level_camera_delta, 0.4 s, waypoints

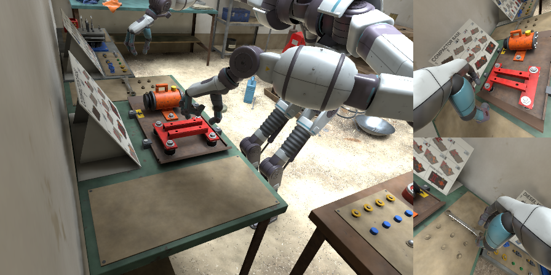R -287 434 1326, 0 100 0, -86 0 -52, 32, tips 21 32 153, 33 84 155, 9 84 154. L 30 440 733, 0 100 1, 97 0 -24, 38, tips 22 -18 143, 22 -98 144, 9 -54 93. Base. Camera 608, 7 57 82, 99 -12 0

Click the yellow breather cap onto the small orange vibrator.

R500501500500500500500t500500500m500499500 L547496367499452499499t500500500i500500500m500500500 B500500500
